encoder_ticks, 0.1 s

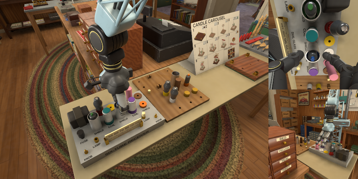R joints 0 35 -5 109 5 35 23, 686 -36 123, 0 0 -100, 87 -50 0, 52, tips 0 -38 176, 30 123 159, 0 37 178, -30 121 160. Torso joints 506. Camera 398 239 560, 44 -59 -68, -82 -58 -3
2044,2448,1995,3292,2101,2451,2308,52,0,-38,176,30,123,159,0,37,178,-30,121,160,506

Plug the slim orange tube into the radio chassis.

2042,2411,1990,3288,2097,2493,2309,52,0,-39,176,30,124,157,0,37,178,-30,124,158,506
